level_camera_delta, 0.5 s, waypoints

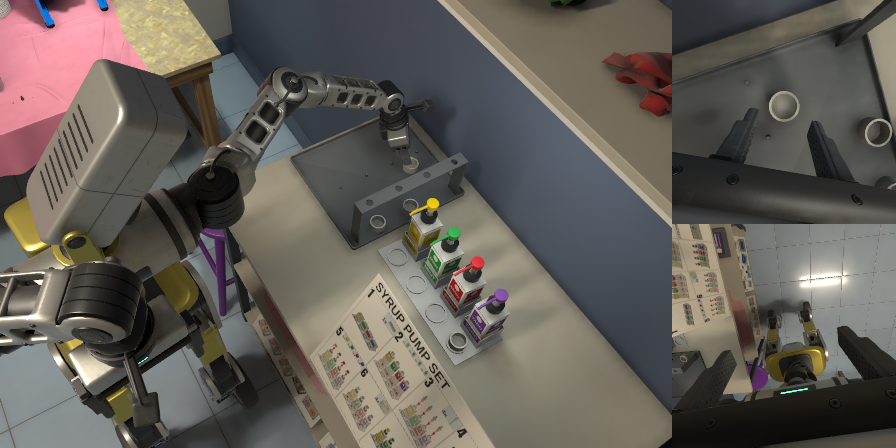R -191 716 233, 0 100 0, -79 0 -62, 110. L 234 1227 1008, 34 94 0, -2 0 -100, 54. Base. Camera 1302, 3 84 54, 100 -4 0

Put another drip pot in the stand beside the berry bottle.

R500500500 L517547500 B500500500
